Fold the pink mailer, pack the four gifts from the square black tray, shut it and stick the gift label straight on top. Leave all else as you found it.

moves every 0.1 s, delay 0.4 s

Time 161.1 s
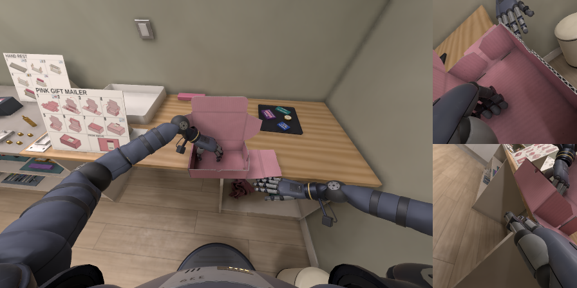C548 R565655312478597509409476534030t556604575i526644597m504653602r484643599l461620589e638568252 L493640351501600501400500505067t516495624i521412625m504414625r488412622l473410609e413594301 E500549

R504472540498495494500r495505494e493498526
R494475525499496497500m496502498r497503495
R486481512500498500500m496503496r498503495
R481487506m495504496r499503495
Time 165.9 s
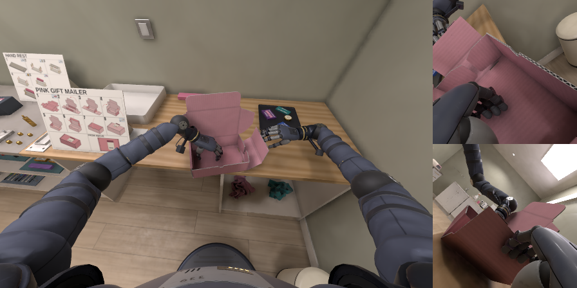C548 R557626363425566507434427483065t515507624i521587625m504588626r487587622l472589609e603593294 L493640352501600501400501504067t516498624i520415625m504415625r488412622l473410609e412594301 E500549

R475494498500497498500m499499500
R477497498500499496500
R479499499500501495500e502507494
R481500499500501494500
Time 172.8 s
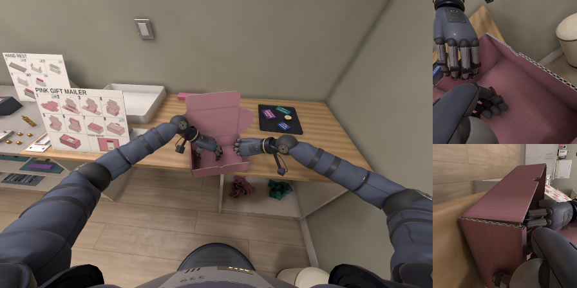C548 R532633360488569572403506478003t519539623i524558624m505557624r487556621l473557609e618591279 L493640351501600501400501505067t516497624i520415625m504415625r488412622l473410609e412594300 E500549

R501508498 L500496513519487502500
R500508498t495526488i496485494m500492497r501496499 L503497514518487501500t500501500
R501506499t494522490i496487495m500494497r501497499 L508499512513491500500
R506505499499502500500t495524489i497486494m500493497 L514500510507497500500
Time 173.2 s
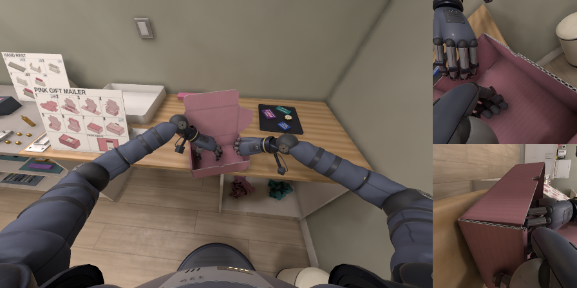C549 R532632360488568572403506478003t518539623i524557624m505557624r488556621l473556609e618591279 L492638351500600504400500502065t515493625i521413625m504413625r488412622l473410609e410593299 E500549

R513504500499504500500t497527487i499484493m500492496r500496498 L519500510503502500500
R520503499499505500500t499530484i500482492m500490495r500495498 L525500510501505500500
R525503499500506499500t500532483i500481492 L528501510500507500500
R529503499500507499500 L530500510500508500500
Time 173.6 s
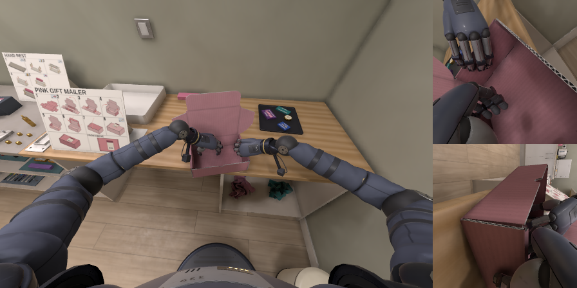C549 R532634360488568572402506479004t516539623i520558624m505557624r488556622l473556609e618591278 L494637358496596527401500486066t515494625i521413625m504412625r488412622l473410609e409595298 E500549

R530504498499507500500 L529500510500508500500
R529504498499507500500 L525500508500507500500
R526504498499506499500 L520500506500505500500
R520504498499504499500 L513499502499503500500
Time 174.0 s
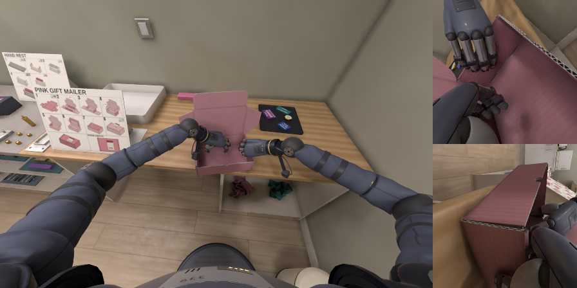C549 R541634360494568573401506487003t516539623i525557624m505557624r488556621l473556609e622589273 L505637362498596528400500494066t515494625i521413625m504412625r488412622l473410609e420594303 E500549

R514503499499503499500 L506497498497502500500l498499500
L500489493491501500500
Ri494481491r501494498 L497483489485500500500l499500500
L496480487483500501500
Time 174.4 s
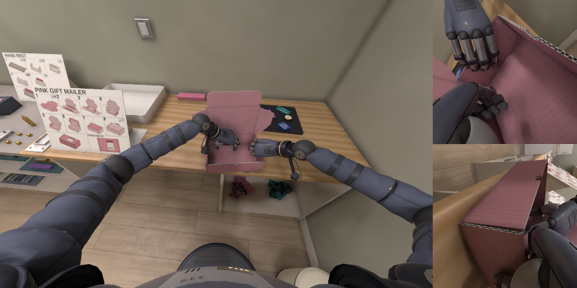C549 R552634360501568573400505496003t515539623i526557624m505557624r488556622l473556609e627585268 L515637365501596527400500503066t515494625i521413625m504412625r488412622l473410609e429593307 E500549

R502504499 L496482489484500501500l501500500e503487507
Rt501534482i491481491 L498488493490500500500
hold
hold
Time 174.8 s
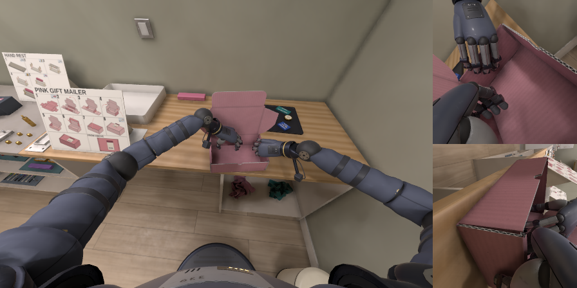C549 R555634360502569573400505498003t515538624i528556624m505557624r488556622l473556609e627585267 L515632361501599512400500504066t515494625i521413625m504412625r488412622l472410609e431589309 E500549

Rt505534482i499483492r501494497
hold
hold
L500500499
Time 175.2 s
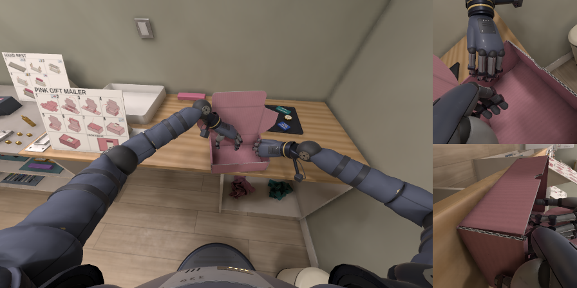C549 R555634359502569572400506498004t512538623i519556624m505557624r488556622l473556609e627585267 L514628358500600500400500504066t515494625i521413625m504412625r488412622l473410609e431587310 E500549

hold
hold
hold
Rt507534482i501484492r500495498 Lt505498500i500496500m500499500
Lt531480499i501484498m500489501r500496500
